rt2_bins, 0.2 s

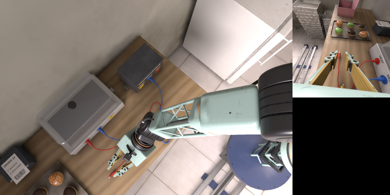R 679 723 79, 5 68 -73, 100 -6 1, 28. Camera 613 584 1085, 18 -19 -97, -73 -68 0

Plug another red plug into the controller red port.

0 125 128 127 127 128 138 214
